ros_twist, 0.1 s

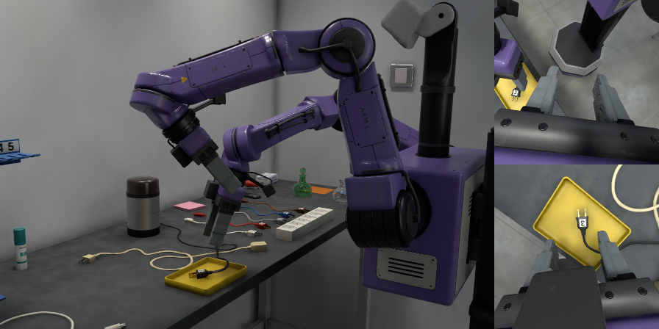R 457 196 903, 21 23 -95, 74 -68 0, 56. L 349 295 1053, -43 -47 -77, -73 68 0, 48. Camera -202 1110 1262, 52 -83 -18, -85 -53 1

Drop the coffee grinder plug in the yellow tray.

right_twist: {linear: {x: -0.004, y: -0.002, z: 0.009}, angular: {x: 0.00, y: 0.00, z: 0.00}}
right_gripper: {position: 0.056}
left_twist: {linear: {x: 0.000, y: 0.000, z: 0.000}, angular: {x: 0.00, y: 0.00, z: 0.00}}
left_gripper: {position: 0.048}
